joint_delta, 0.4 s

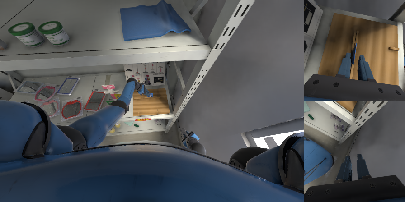R joints 4 -49 135 0 -54 126, 262 -228 948, 52 -4 -85, 65 -62 43, 18. L joints 1 34 40 37 -71 88, 629 101 875, 10 -56 -82, -98 -19 0, 22. Torso joints 801. Base. Camera 95 7 1709, 48 5 -88, 11 -99 0

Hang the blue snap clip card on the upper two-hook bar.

L500499502500502503478 B500500500
